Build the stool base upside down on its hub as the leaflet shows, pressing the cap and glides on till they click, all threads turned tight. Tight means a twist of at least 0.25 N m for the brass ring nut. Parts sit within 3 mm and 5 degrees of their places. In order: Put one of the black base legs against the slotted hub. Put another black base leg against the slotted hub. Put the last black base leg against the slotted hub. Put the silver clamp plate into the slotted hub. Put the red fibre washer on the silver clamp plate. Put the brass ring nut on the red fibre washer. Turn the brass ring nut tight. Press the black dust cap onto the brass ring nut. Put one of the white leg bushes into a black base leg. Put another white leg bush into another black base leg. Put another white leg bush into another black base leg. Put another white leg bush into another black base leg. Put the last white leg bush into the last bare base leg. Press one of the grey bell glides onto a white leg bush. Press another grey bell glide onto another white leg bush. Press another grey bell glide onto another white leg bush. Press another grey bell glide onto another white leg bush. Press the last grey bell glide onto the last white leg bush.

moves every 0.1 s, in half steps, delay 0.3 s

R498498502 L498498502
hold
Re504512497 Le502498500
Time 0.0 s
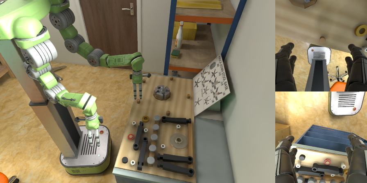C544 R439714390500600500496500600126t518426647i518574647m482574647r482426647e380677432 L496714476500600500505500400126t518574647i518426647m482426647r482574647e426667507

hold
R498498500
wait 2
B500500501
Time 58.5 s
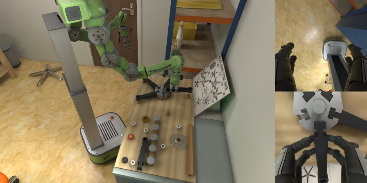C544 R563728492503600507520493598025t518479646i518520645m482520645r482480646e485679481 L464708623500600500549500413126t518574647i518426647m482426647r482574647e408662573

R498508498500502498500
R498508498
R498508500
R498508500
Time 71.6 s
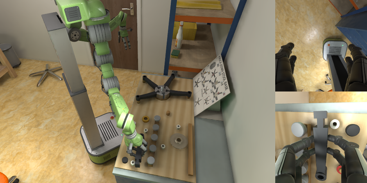C544 R500726372523596486405526519025t518480645i518521646m482520646r482481645e457678454 L464707623500600500549500413126t518574647i518426647m482426647r482574647e408662573

R547494602504582499500
R546498600506582497500
R546500600506582497500
R544500600504582497500
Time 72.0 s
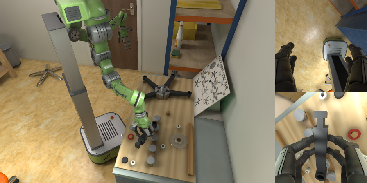C544 R509719393513596477431525568025t519481645i518521646m482520646r482481645e456680466 L464708623500600500549500413126t518574647i518426647m482426647r482574647e408662573

R544500600504580497500
R546498600504580497500
R546498600503582495500
R546498600501582496500
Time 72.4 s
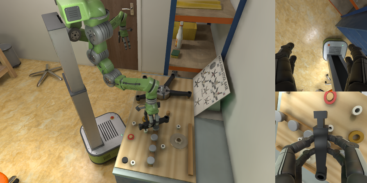C544 R519719414499597475483525595025t519481645i518521646m482520646r482481645e459681470 L464708623500600500549500413126t518574647i518426647m482426647r482574647e408662573

R546498600501582496500i500456472m500459475r500539477
R546498600501582496500
R544498598501580496500
R544498598501580496500
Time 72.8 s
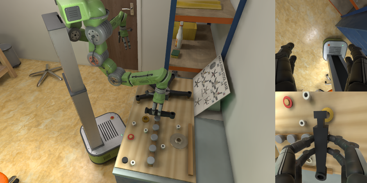C544 R529719435487597479541524588025t519481645i518521646m482520646r482481645e468679472 L464708623500600500549500413126t518574647i518426647m482426647r482574647e408662573

R542498597501580496500
R536506587499572496500
R530516574500560498500
R520526547502540498500
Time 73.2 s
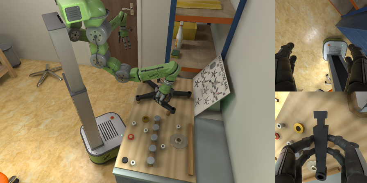C544 R539719457480597488585523548025t519480645i518521646m482520646r482481645e478672474 L464708623500600500549500413126t518574647i518426647m482426647r482574647e408662573

R508530523502518498500
R501518508502506498500
R498504502
hold
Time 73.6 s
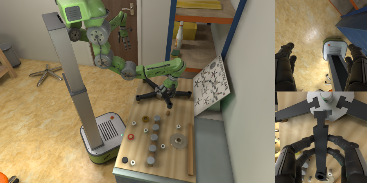C544 R545724470478597496596523513025t519480645i518521646m482520646r482481645e483675476 L464708623500600500549500413126t518574647i518426647m482426647r482574647e408662573

hold
R496500499501500494500
R493502497500500488500
hold
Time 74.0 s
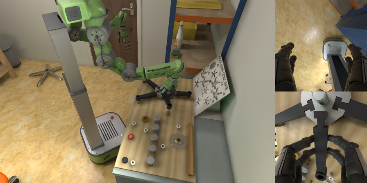C544 R546725470478598497597522512025t519480645i518521646m482520646r482481645e483676476 L464708623500600500549500413126t518574647i518426647m482426647r482574647e408662573

hold
hold
hold
R500498500t500527487i501456471r501539478
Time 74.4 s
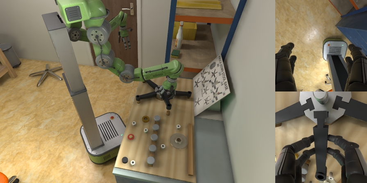C544 R545726470484599497598517512024t519480645i518521646m482520646r482481645e479678476 L464708623500600500549500413126t518574647i518426647m482426647r482574647e408662573

R500500502502498498500
R500502502e500498500
R498506500e500496500
R498508500e500498500
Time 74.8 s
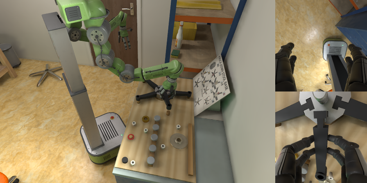C544 R545726470484599497598516513024t518480645i518521646m482520646r482481645e479678476 L464708623500600500549500413126t518574647i518426647m482426647r482574647e408662573

R498508500e500504500
R498508500e502504500
R498508500e500504500
R498508500e498502500
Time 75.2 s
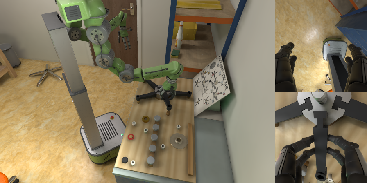C544 R546728470484599497598516513024t518480645i518521646m482520646r482481645e479678476 L464708623500600500549500413126t518574647i518426647m482426647r482574647e408662573

R498510498
R498510500
R498508500
R496508501500502498500
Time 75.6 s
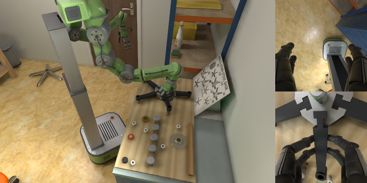C544 R546731470484599497598516513024t518480645i518521646m482520646r482481645e479679476 L464708623500600500549500413126t518574647i518426647m482426647r482574647e408662573

R496508499500504498500
R496508499500506500500
R496508499500506500500
R496508499t500527487i501456471m501459474r501539479
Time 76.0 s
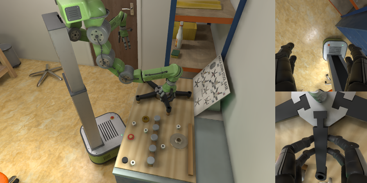C544 R545733470485599497598515512024t518480645i518521646m482520646r482481645e478680476 L464708623500600500549500413126t518574647i518426647m482426647r482574647e408662573

R496508501500502500500
R498510500
R498506500
hold
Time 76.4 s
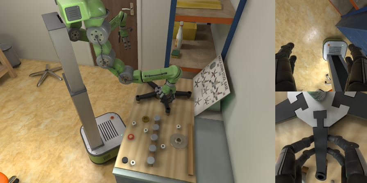C544 R545736470484599498598516509024t518480645i518521646m482520645r482481645e478681476 L464708623500600500549500413126t518574647i518426647m482426647r482574647e408662573

hold
Rt500525489i501459476m501462478r501536482
Rt500512496i500480492m500481493r500517494
Rt500499500i500500501m500500501r500501500
Ri500501500m500501500r500499500
Rt500499500i500501500m500501500r500499500
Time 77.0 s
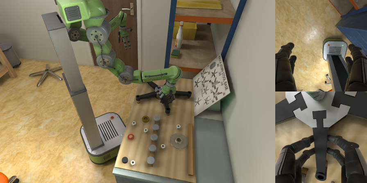C544 R545736470484599498598516509025t518480645i518521646m482520645r482481645e478681476 L464708623500600500549500413126t518574647i518426647m482426647r482574647e408662573

R496498499t500499500i500501499m500501499r500499500
R496474499t500497500i500503500m500503500r500497500
R498448490500498498500t500488501i500511500m500512500r500488501
R505446455499486496500t500483501i500517500m500517501r500484501
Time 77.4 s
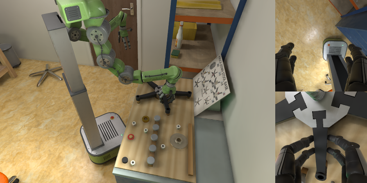C544 R545736470484599498598516509030t518477645i518523646m482522646r482478646e478681476 L464708623500600500549500413126t518574647i518426647m482426647r482574647e408662573

R512458413501472496500t500487501i500514500r500486501
R519478388501464496500i500508500
R521492377501462494500r500496500
R520498373503460493500
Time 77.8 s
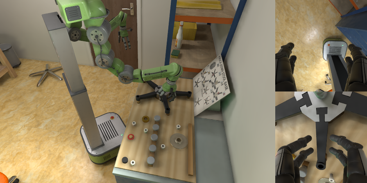C544 R546727463487599497598514516055t518464646i518535647m482535647r482466647e479678473 L464708623500600500549500413126t518574647i518426647m482426647r482574647e408662573

R520498373503460493500
R521498375501460494500
R521498375503460491500
R521498375503462491500
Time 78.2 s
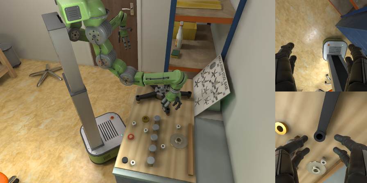C544 R551725436492600497589509544063t518461647i518540647m482540647r482461647e485674463 L464708623500600500549500413126t518574647i518426647m482426647r482574647e408662573

R519500379503462493500
R518512394503466493500
R513526417501474494500
R508532450499484496500
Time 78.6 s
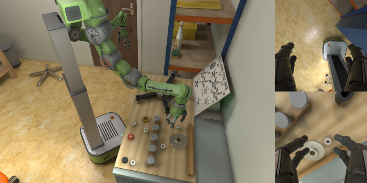C544 R555726409497600498573503568063t518461647i518540647m482540647r482460647e492666448 L464708623500600500549500413126t518574647i518426647m482426647r482574647e408662573

R503530479499492496500
R499518496
hold
hold
